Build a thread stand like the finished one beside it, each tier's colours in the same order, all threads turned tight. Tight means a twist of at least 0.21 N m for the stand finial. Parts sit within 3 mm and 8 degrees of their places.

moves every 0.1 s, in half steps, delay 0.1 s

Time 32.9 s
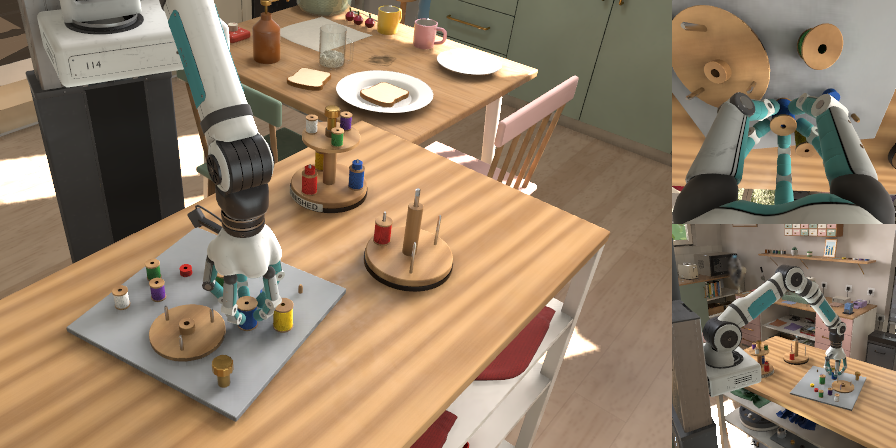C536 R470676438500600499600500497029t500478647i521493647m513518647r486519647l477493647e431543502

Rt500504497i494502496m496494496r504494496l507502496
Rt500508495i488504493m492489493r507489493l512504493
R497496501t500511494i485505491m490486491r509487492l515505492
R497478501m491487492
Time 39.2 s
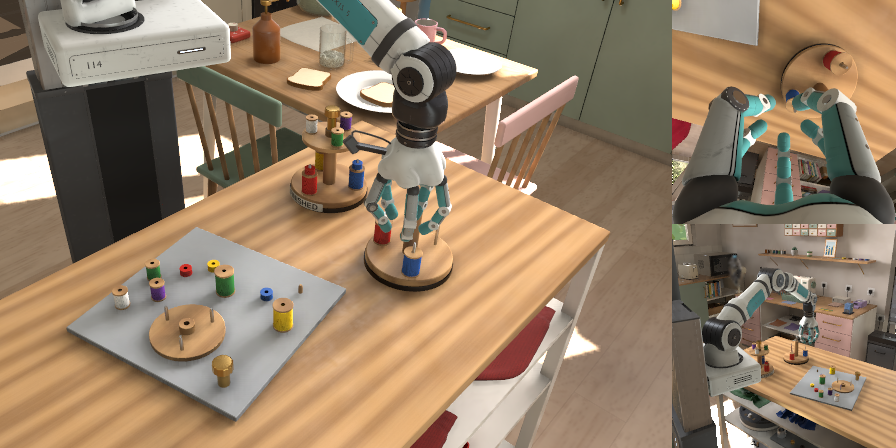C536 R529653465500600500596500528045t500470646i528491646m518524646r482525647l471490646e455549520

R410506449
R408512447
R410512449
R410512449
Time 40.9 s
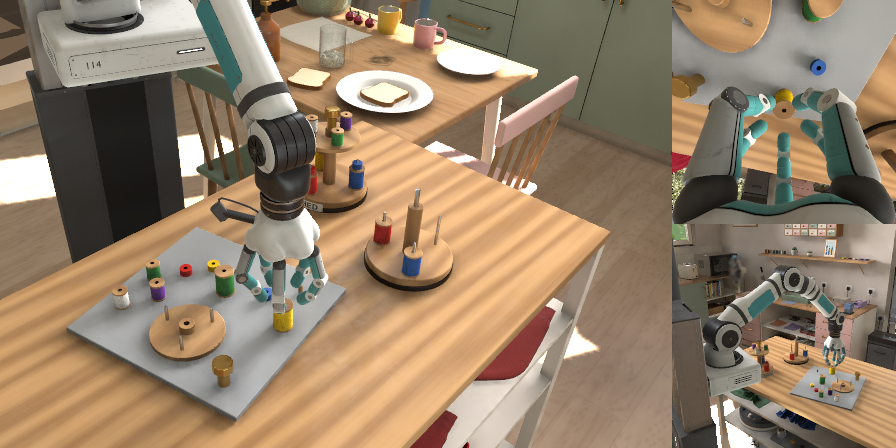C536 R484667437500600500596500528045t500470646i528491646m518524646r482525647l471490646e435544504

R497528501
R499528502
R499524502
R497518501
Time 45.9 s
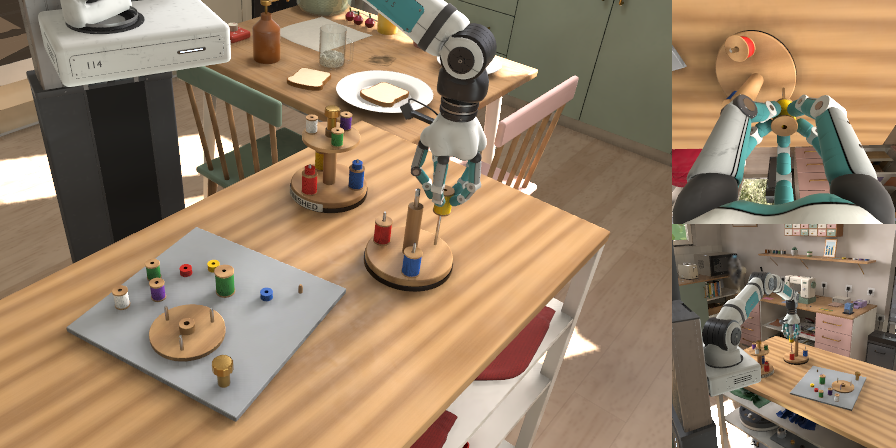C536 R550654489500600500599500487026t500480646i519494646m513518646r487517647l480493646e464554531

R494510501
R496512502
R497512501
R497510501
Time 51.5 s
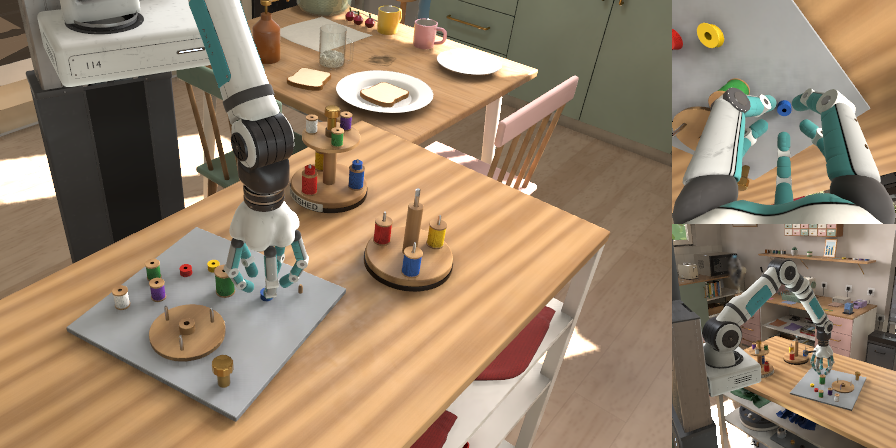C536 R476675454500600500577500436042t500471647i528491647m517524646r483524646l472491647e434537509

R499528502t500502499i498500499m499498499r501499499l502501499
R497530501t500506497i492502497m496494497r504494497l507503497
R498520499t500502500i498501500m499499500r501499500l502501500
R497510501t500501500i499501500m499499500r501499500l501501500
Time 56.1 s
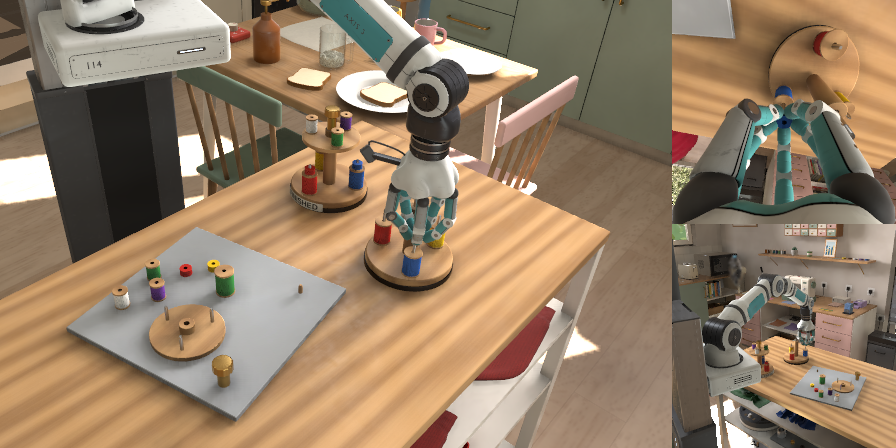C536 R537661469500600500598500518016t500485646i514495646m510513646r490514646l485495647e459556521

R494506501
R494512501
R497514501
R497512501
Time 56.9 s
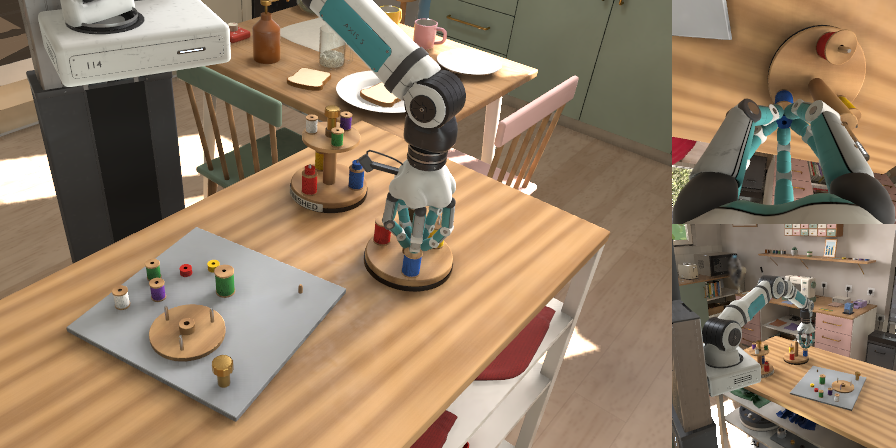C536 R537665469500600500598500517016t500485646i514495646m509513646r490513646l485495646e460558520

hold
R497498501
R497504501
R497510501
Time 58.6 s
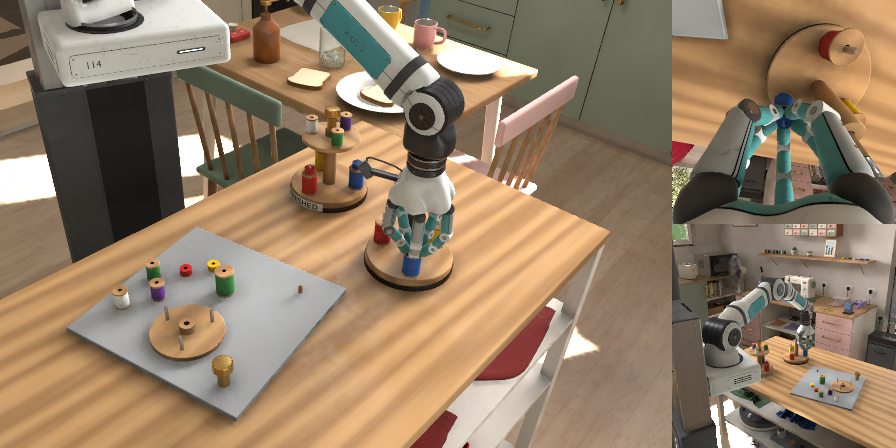C536 R537668469500600500598500517016t500485646i514496646m509513646r490513646l485495646e460560520

R497508501
R497510501
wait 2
R497504501t500505497i492502496m495494496r505495496l507502496
R497500501t500500501i499500500m500499500r500499500l501500500
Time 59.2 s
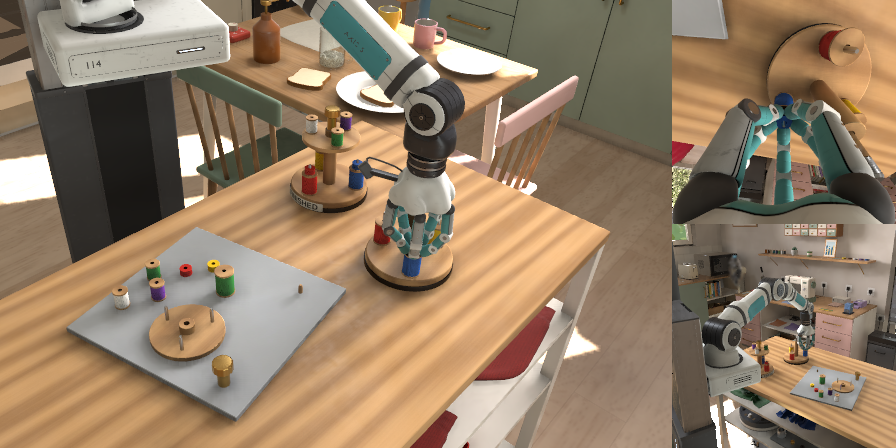C536 R537668469500600500598500517016t500485646i514496646m509513646r490513646l486495646e460561520

R497500501500502500500t500499500i501500500m500501500r500501500l499500500
Rm500501500r500501500
Rt500500499r500501500
Rt500499500i501500500m500501500r499501500l499500500
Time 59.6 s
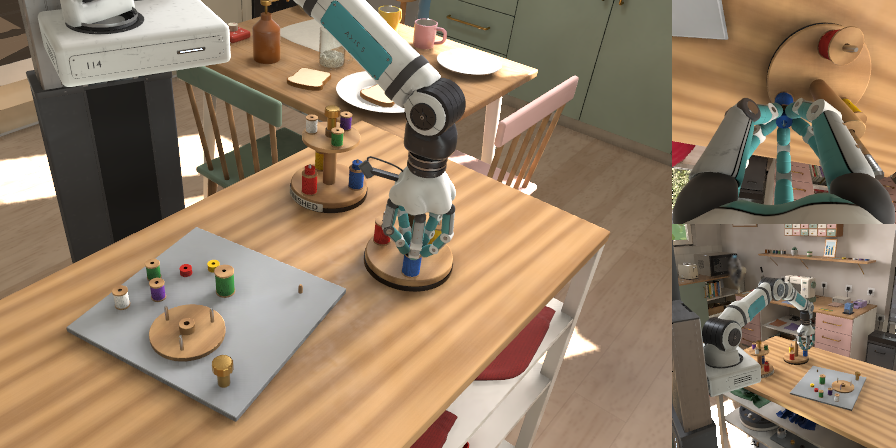C536 R537668469500600500599500517019t500483647i516495646m510514646r489514646l484494646e460560520

R497498501500498500500t500495500i505498500m503504500r497504500l495498500
R497494501t500492500i508497500m505506500r496506500l493498500
R497480501t500494500i508497500m504505500r497504500
R496464502t500497500i504498500m502502500r499502500l497499500
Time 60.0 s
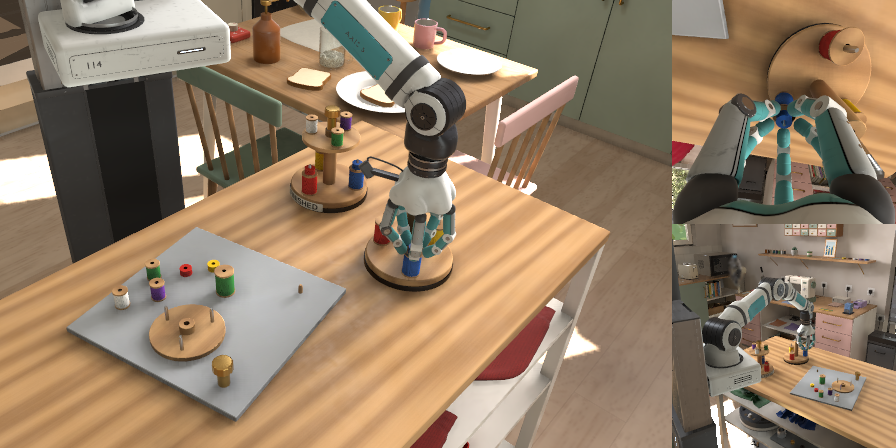C536 R537667468500600500598500518030t500477646i521493646m513518646r486518646l479493646e460560520

R492444502l499500500
R486430500
R471432501500502500500i499500500
R451446503
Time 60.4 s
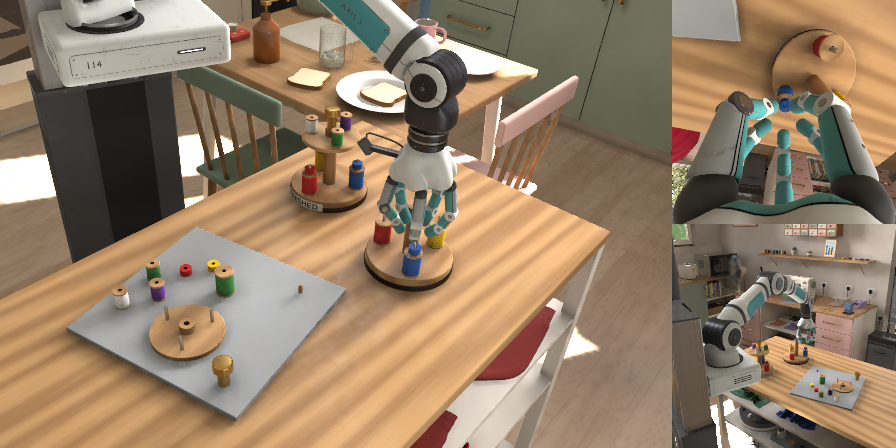C536 R535655468500600500598500517032t500476646i523492646m514520646r485519646l477492646e458553521

R428466502500504500500
R409484502500506500500
R399502503500508500500
R397514502500508500500
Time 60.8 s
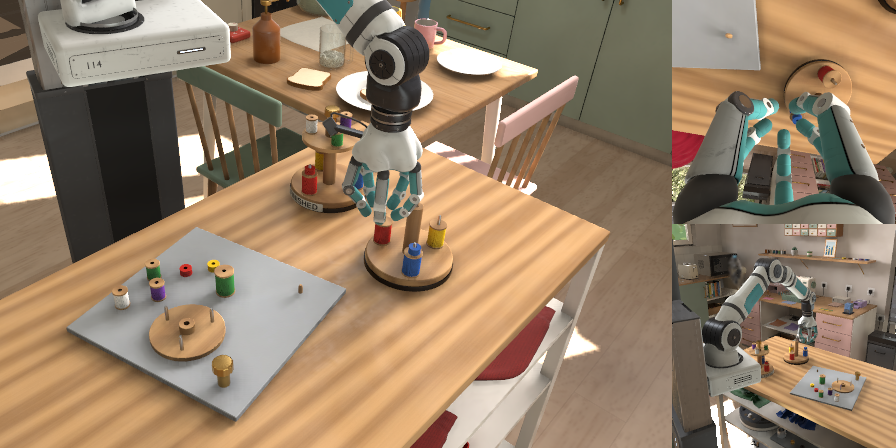C536 R519649469500600500599500514032t500476646i523492646m514520646r485519646l477492646e449538523

R397522502502508501500
R399524503502508501500
R399526503499508502500
R399526503499508502500
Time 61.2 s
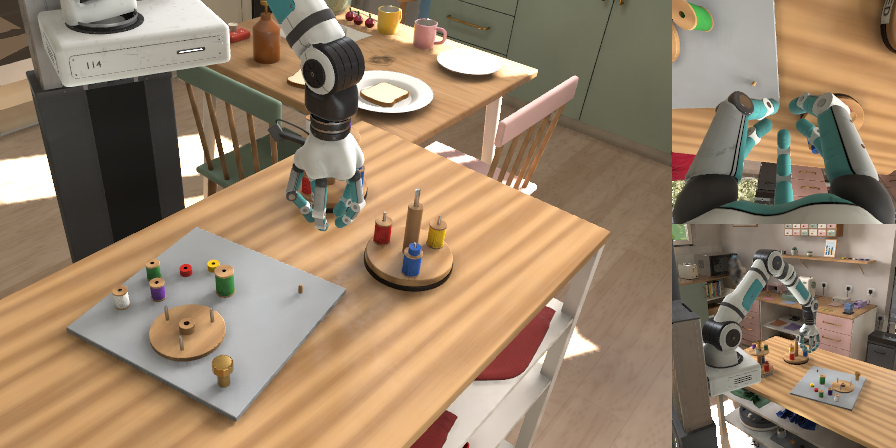C536 R497655469500600500600500508032t500476646i523492646m514520646r485519646l477492646e439528523

R399526503500506500500
R400526502500506500500
R397526502500508500500
R399528503502508501500
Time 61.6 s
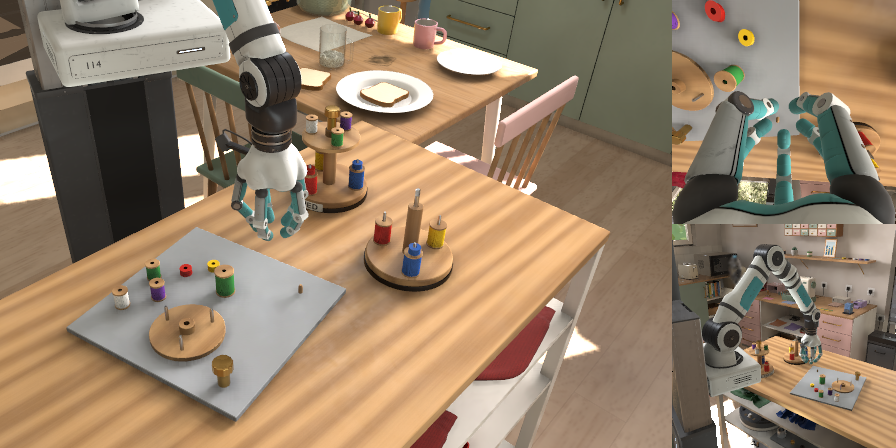C536 R475661470501600500600499502032t500476646i523492646m514520646r485519646l477492646e431523522

R406528503501506503500
R416532502499506502500
R435536502
R457540501
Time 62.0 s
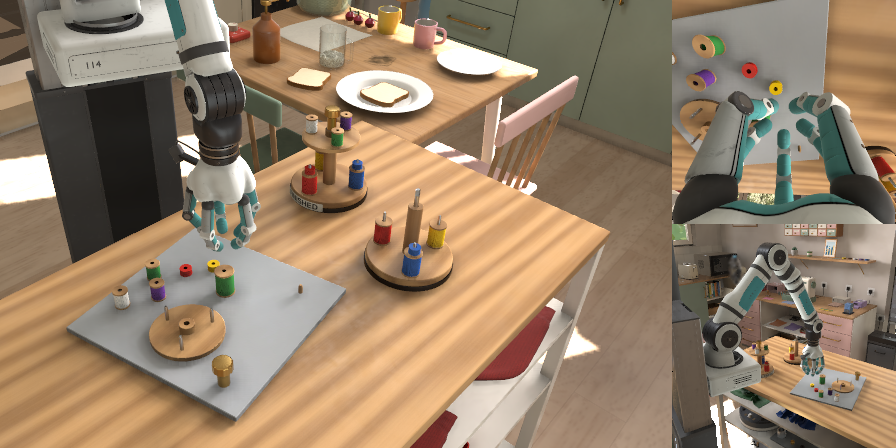C536 R456668470500600500600500497032t500476646i523492646m514520646r485519646l477492646e424521519

R478536501
R490526501
R497512501
R499502502
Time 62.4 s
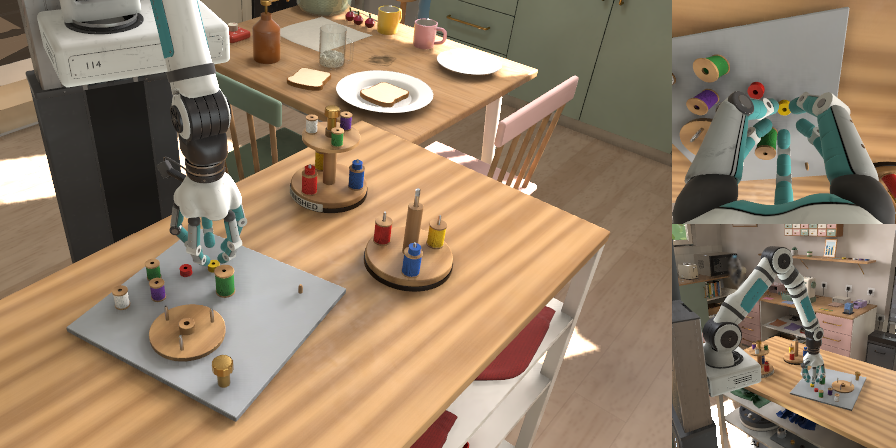C536 R452675470500600500600500497032t500476646i523492646m514520646r485519646l477492646e424524515

hold
hold
R497514501
R497528501
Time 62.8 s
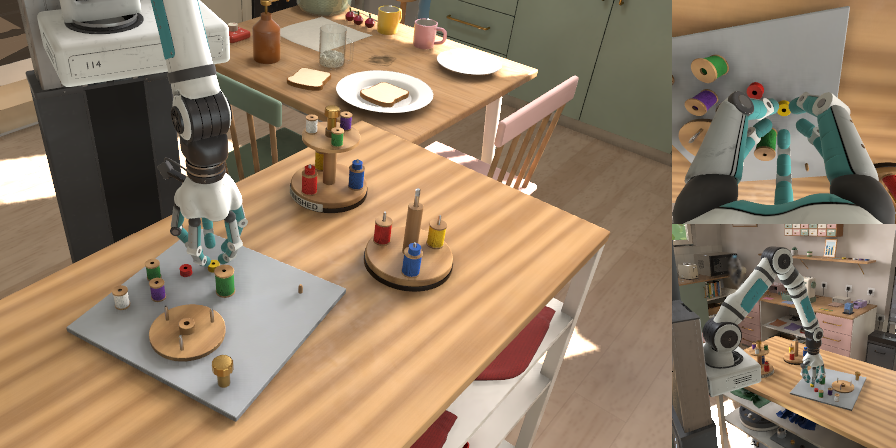C536 R452675470500600500600500497032t500476646i523492646m514520646r485519646l477492646e424525514

R497530501
R498522499
R497512501
hold
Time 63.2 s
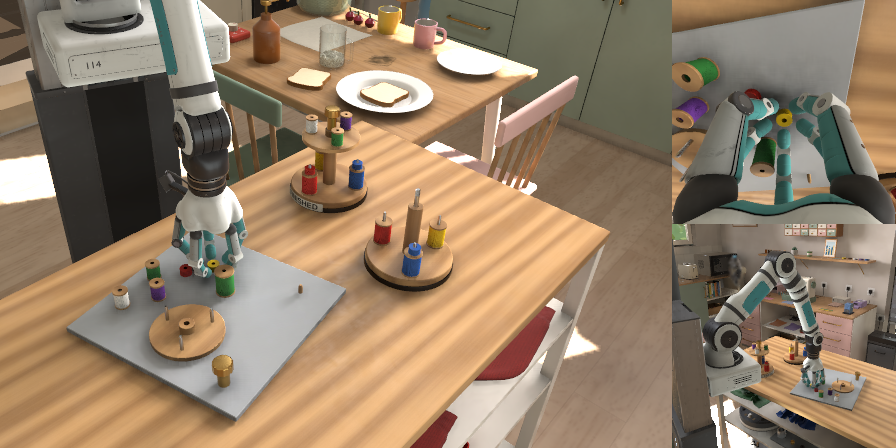C536 R452682470500600500600500497032t500476646i523492646m514520646r485519646l477492646e426529511

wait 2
Rt500503500i498501500m498498500r502498500l503501500
Rt500505500i496502500m497497500r503497500l504502500
Rm497497500r503497500l504502500
Rt500505500i496501500m498496500r503496500l505502500
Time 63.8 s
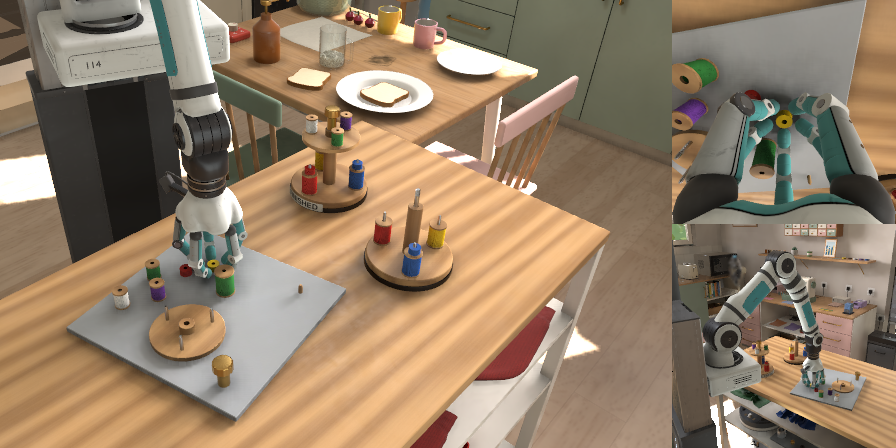C536 R452682470500600500600500497028t500478647i521493646m513518646r487518646l479493647e426529511

Rt500505500i496501500m498496500r503496500l505501500
Rt500505500i496501500m498496500r503496500l505501500
Rt500505500i496502500m497496500r503496500l505501500
Rt500501500i499500500m499499500r500499500l501500500
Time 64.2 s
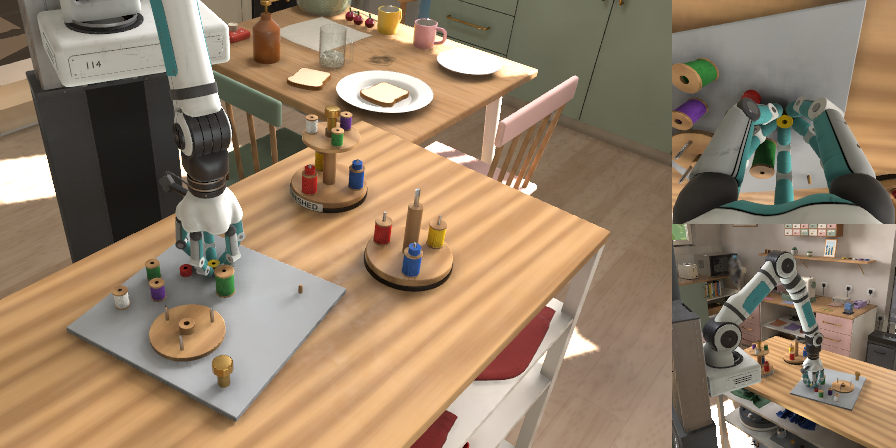C536 R452682470500600500600500497019t500484647i517494647m511515647r490515647l484495647e426529511

Rt500504497i494502497m496495496r504494496l506502496
Rt500508494i489504493m492490492r507489492l512504492
Rt500511493i485505491m491487490r510487490l515505490
Rm491488492r509488492l514505492
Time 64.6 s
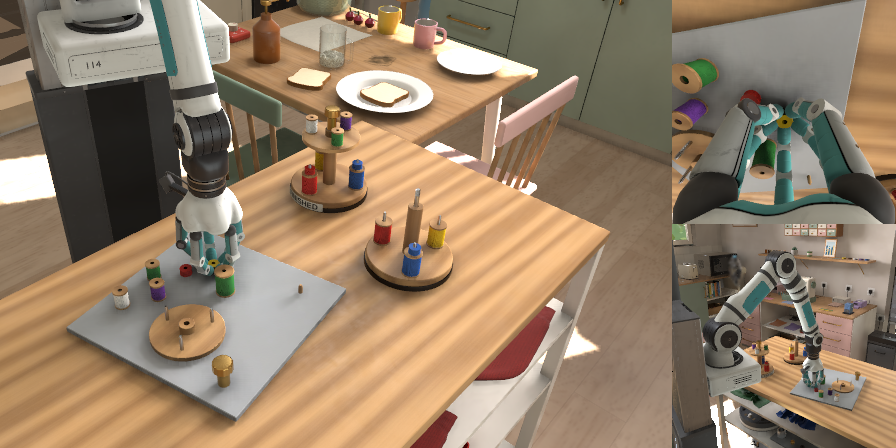C536 R452682470500600500600500497016t500485646i515495646m510514646r491513646l486495646e426529511

R499488502t500510495i487505492m492488492
R502470501r508488492l513506492
R512450503
R532434508
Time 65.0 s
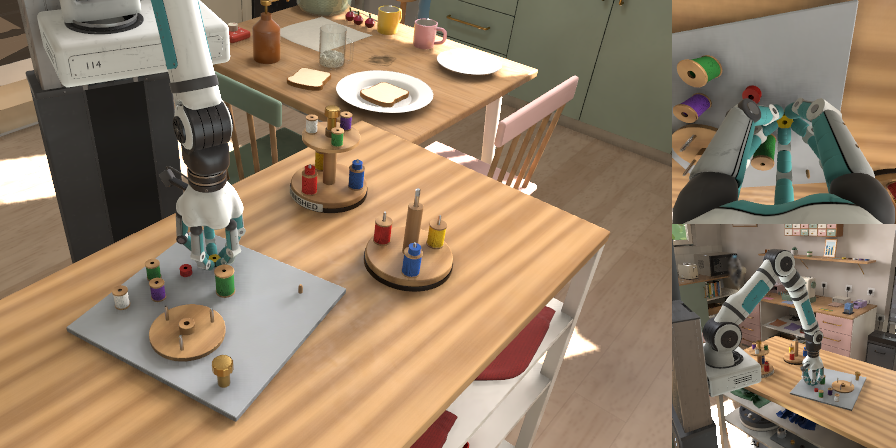C536 R453678470500600500600500497016t500485646i515495646m509513646r491513646l486495646e426527513

R555432513
R579438516500502500500
R593448518
R597456518
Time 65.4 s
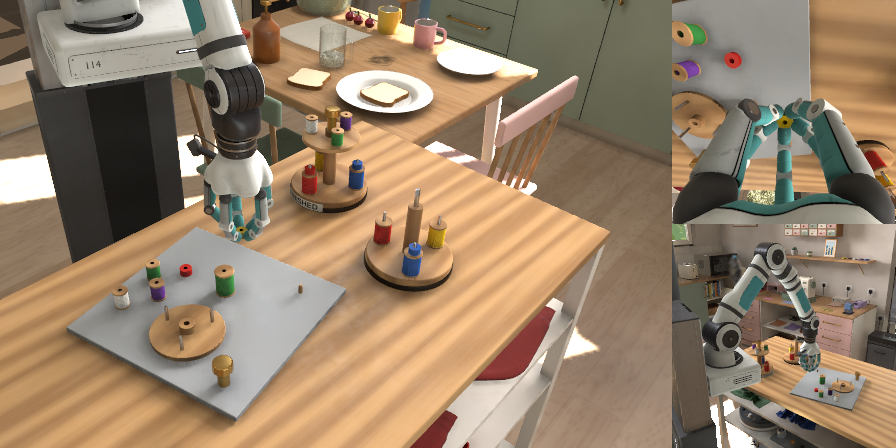C536 R467664473500600499600500496016t500485646i515495646m509513646r491513646l486495646e427521521

R598460521
R598460521501502498500
R598458521
R598458521
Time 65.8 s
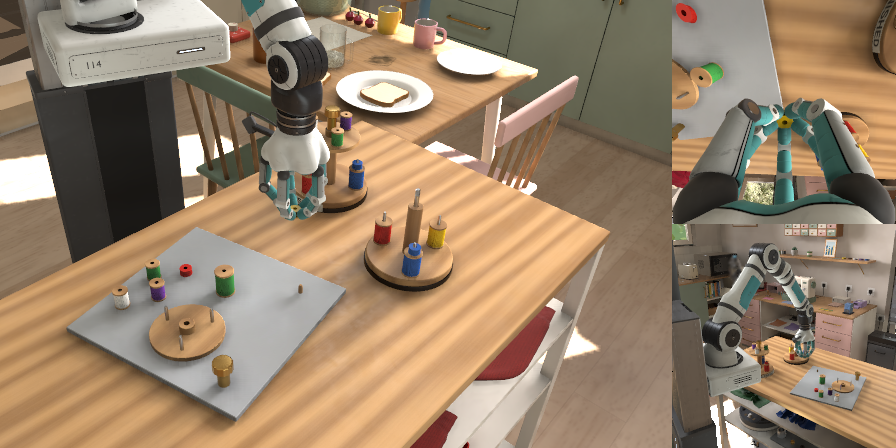C536 R489655477499600500600501495016t500485646i515495646m509513646r491513646l486495646e434522527

R598458521
R599460519
R599460519501502498500
R598462521
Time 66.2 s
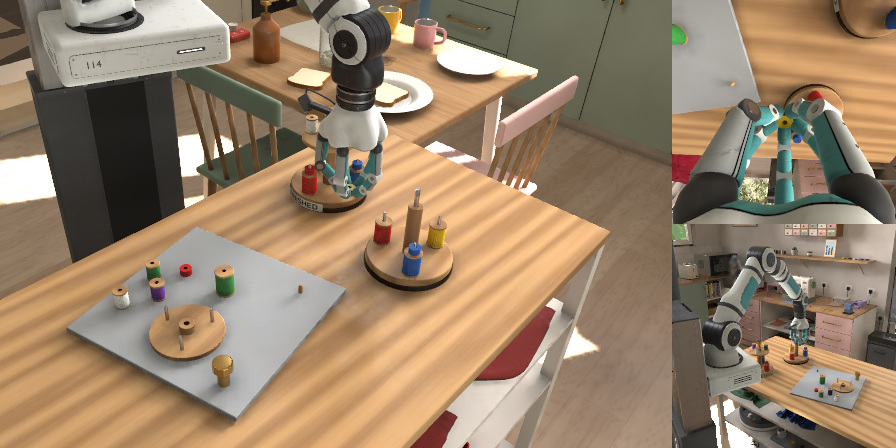C536 R511647482499600500600501495016t500485646i515495646m509513646r491513646l486495646e441525530

R601468520m493487492l513506492
R602476521
R598490521
R587506519
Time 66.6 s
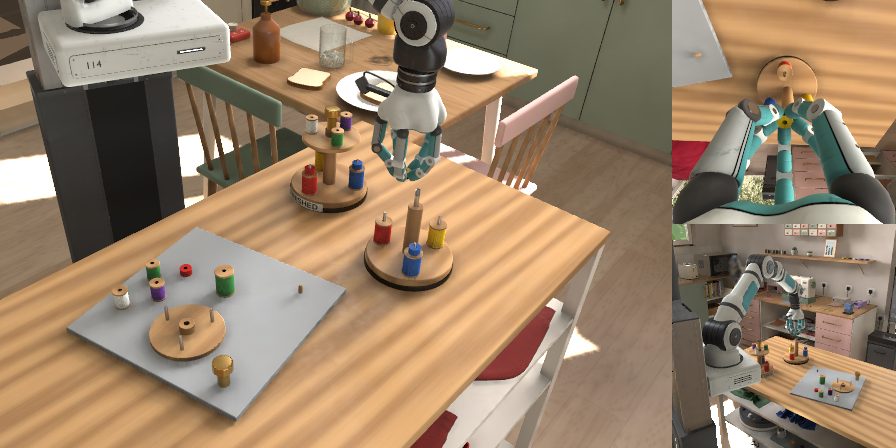C536 R534641486499600500600501494016t500485646i515495646m510513646r491513646l486495646e452534532

R570528515501502498500
R552548511
R534560507
R514564504498500499500i488506492r507487491
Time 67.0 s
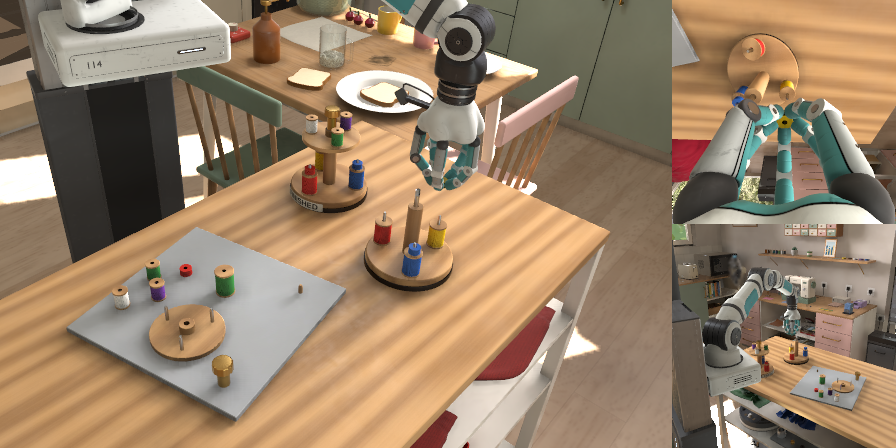C536 R549649489499600501600501494016t500485646i515495646m510513646r491513646l486495646e462549531

R502556501
R497540501
R497522501
hold
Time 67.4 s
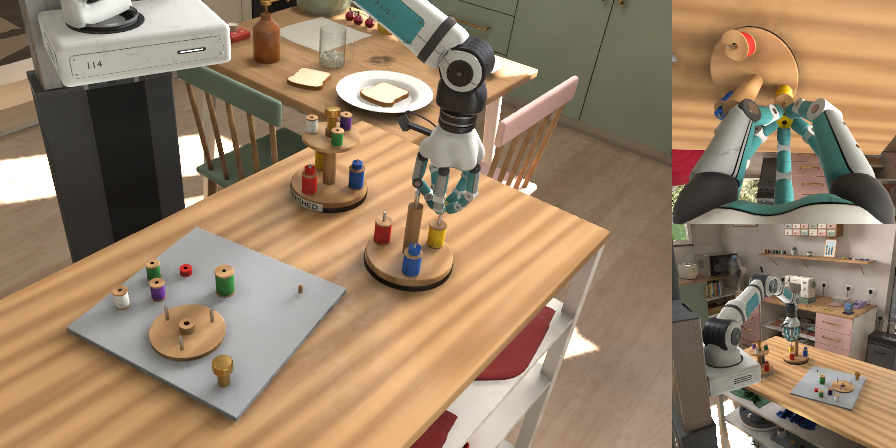C536 R550660489499600500600501493016t500485646i515495645m510513646r490513646l486495646e465557530

hold
hold
R494502501
R493508500
R494512501
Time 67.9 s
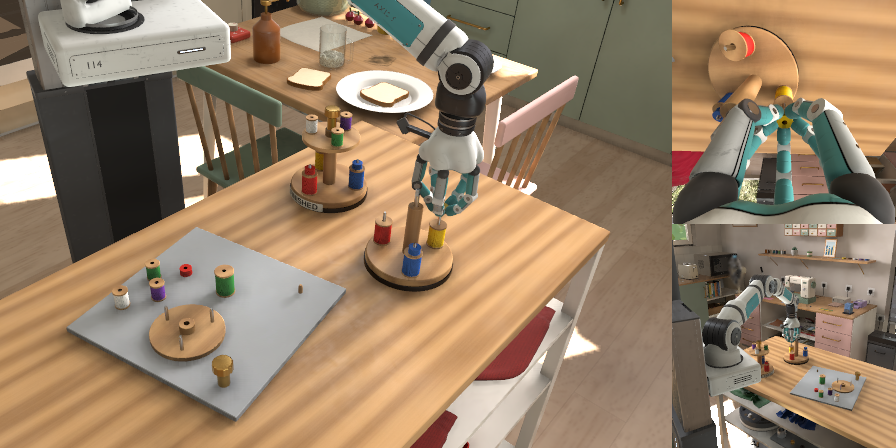C536 R550661489500600500600500493016t500485646i515495645m510513646r490513646l486495646e465558530

R496514502
R497512501
R497506501
R497502501i488505493r508488492
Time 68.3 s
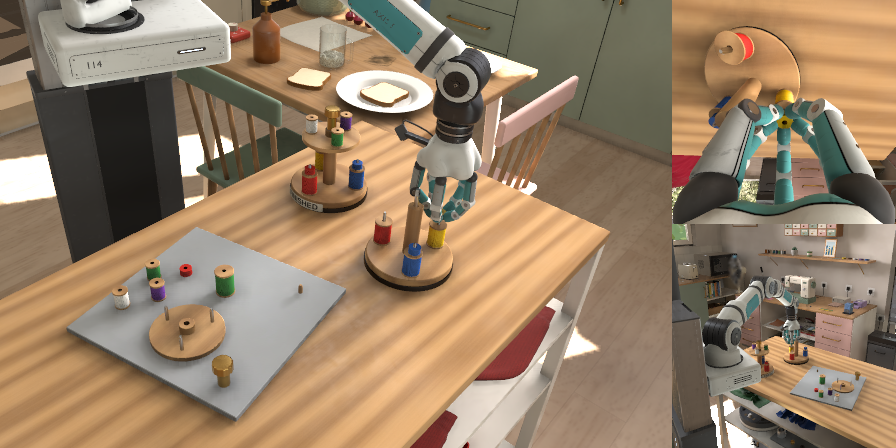C536 R550664489500600500600500493016t500485646i515495645m510513646r490513646l486495646e466559530

hold
hold
hold
R496504502
R496512502
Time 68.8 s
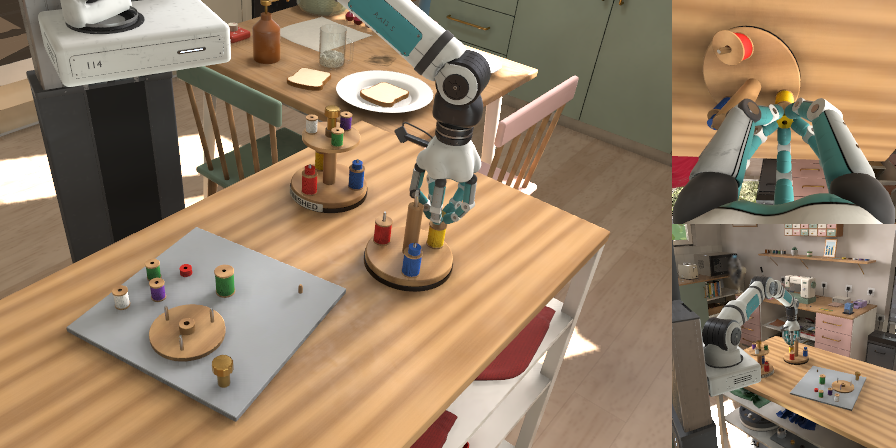C536 R550665489500600500600500493016t500485646i515495645m510513646r491513646l486495646e466560530

R496512502
R496510502
hold
hold
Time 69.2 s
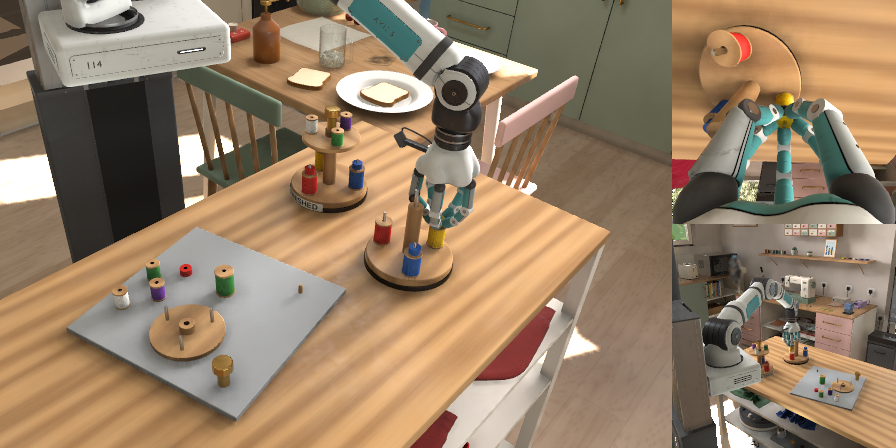C536 R550668489500600500600500493016t500485646i515495645m510513646r491513646l486495646e466561530

hold
Rt500508496i491504495m494491494r506491494l510504494
R497498501500502500500t500503498i497501498m498497498r502497498l503502498
Rt500499500i501500500m501500500r499500500l499500500
hold
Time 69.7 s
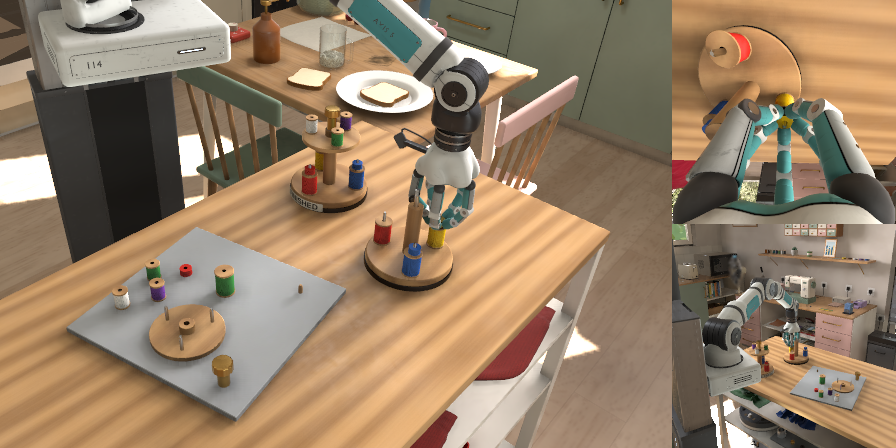C536 R550668489500600500600500493016t500485646i515495646m510514646r490514646l485495646e466561530

Rt500499500i501500500m501500500r500500499
Rt500499500m501501500r500501500l499500500
R496496502t500497500i503499500m502503500r498502500l497499500
R496492502500498500500t500492500i507498500m505506500r495506500l492497500
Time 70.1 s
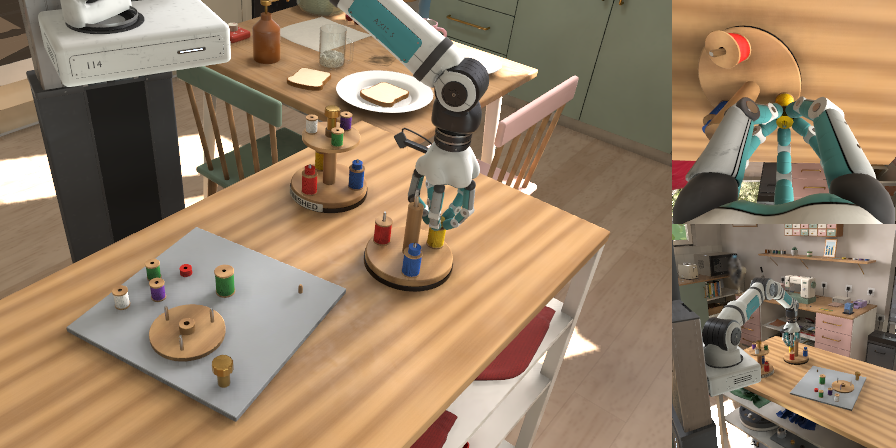C536 R550668489500600500600500493020t500483646i517494646m511515646r489515646l484495646e466561530

R497476501m505506500r495507500
R497458501m502504500r497504500
R497432501i502500501m500501501r499501501
R494412499
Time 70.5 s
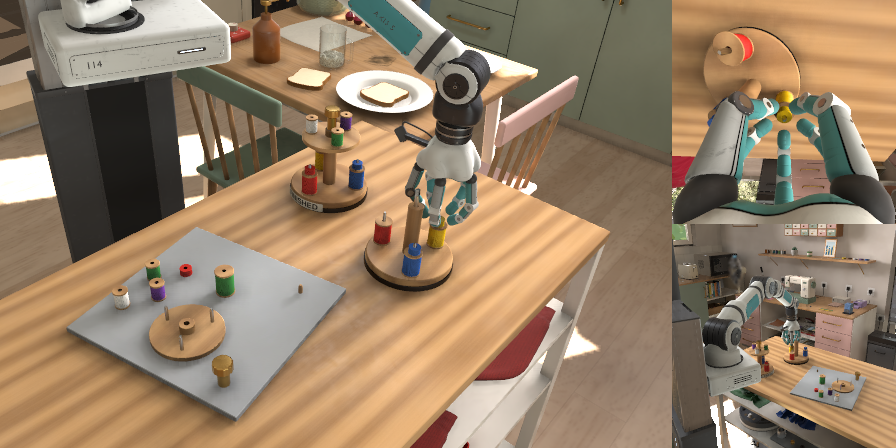C536 R549663489500600500600500493034t500476646i523492646m515520646r485521646l477492646e466559530

R480406497500502500500
R465414495500504500500
R443430490500506500500
R421452484500508500500
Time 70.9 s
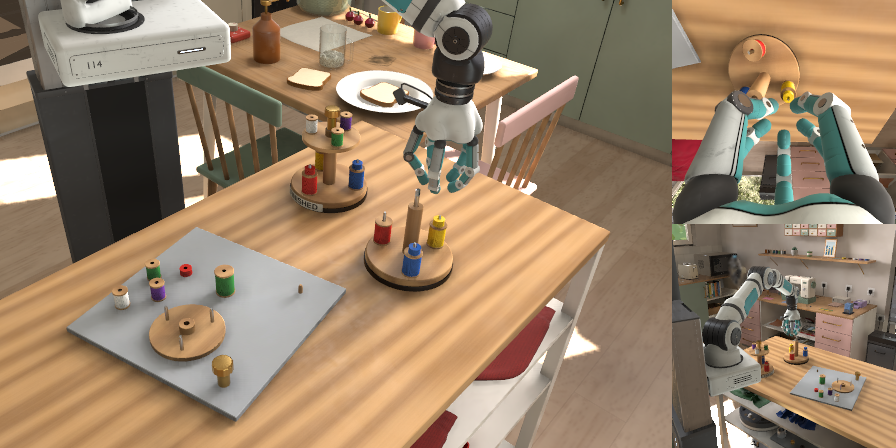C536 R546645489500600500600500492034t500475646i524493647m514520647r485520647l476492646e460546532

R404474480500508500500
R393494478500508500500
R391510479500510500500
R391520479502510501500
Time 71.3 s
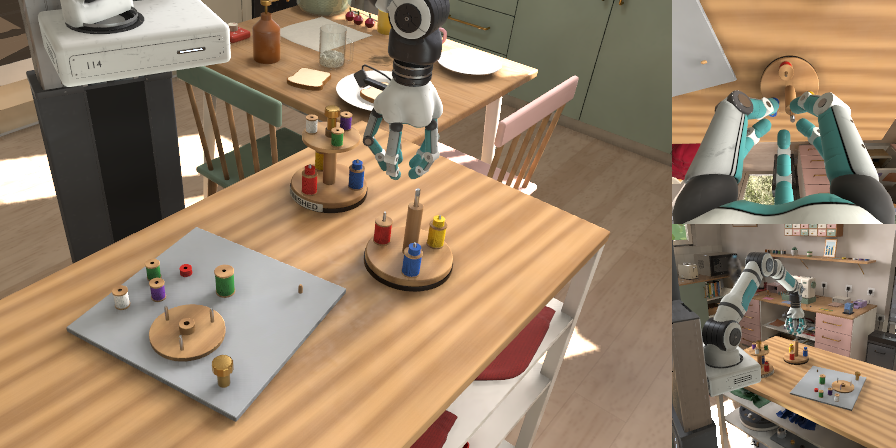C536 R527639484500600500599499486034t500475646i524493647m514520647r485520647l476492646e448530532

R392526480502510501500
R393530478499510502500
R393534478499510502500
R395536480500510500500
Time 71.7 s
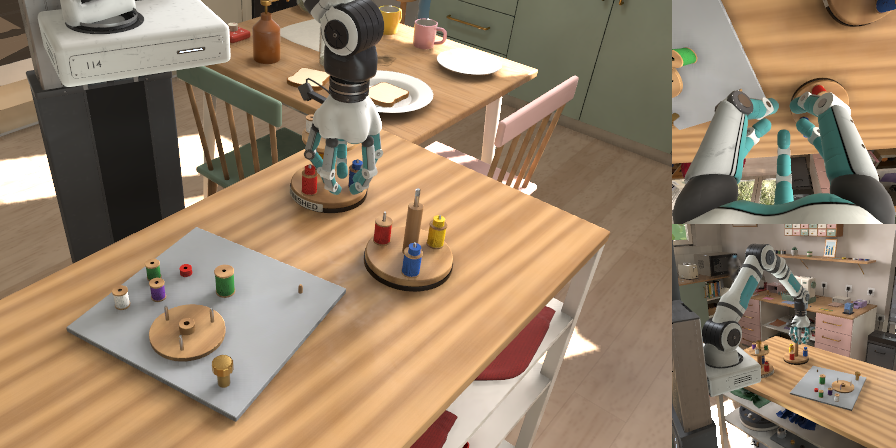C536 R503645480500600500598500479034t500475646i524493647m514520647r485520647l476492646e438522530

R395536480500510500500
R395534480499510502500
R395534480499510502500
R395536480500512500500
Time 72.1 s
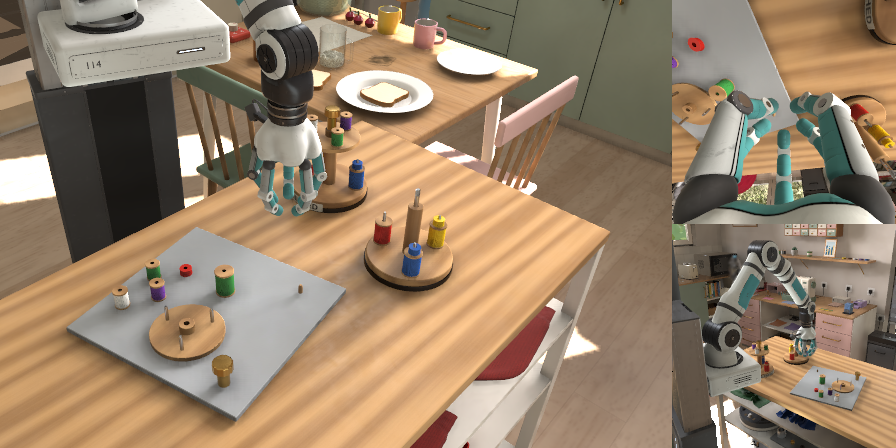C536 R481653475500600500596500471034t500475646i524493647m514520647r485520647l476492646e429519527

R395536480500510500500
R395536480500510500500
R398536482499510502500
R406538481499508502500
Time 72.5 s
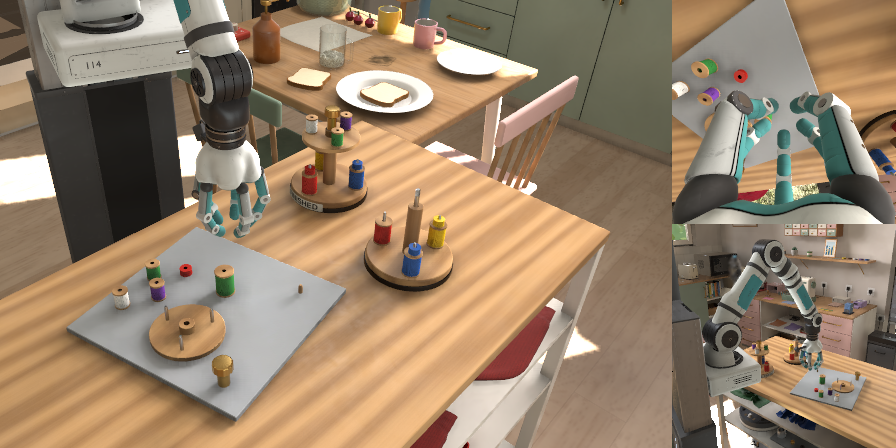C536 R458661470501600500593499464034t500475646i524493647m514520647r485520647l476492646e422518522

R427542485
R449546492500502500500
R473540495
R489530498
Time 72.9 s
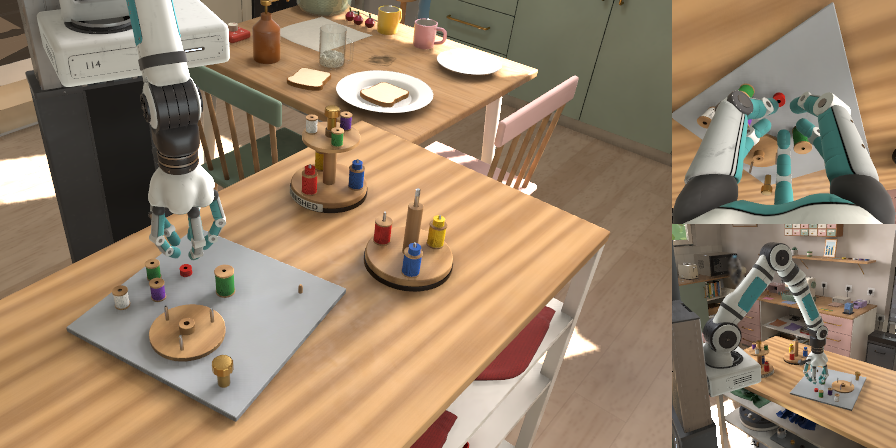C536 R442671467501600500592500460034t500475646i524493647m514520647r485520647l476492646e417521515

R497516501
hold
hold
hold
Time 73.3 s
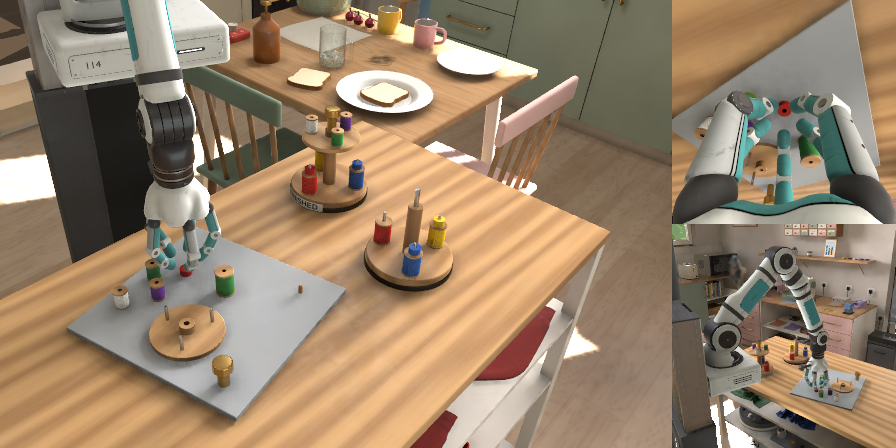C536 R441675467500600500592500460034t500475646i524493647m514520647r485520647l476492646e418524512

R500512500
R500526500
R499530502
R496524502
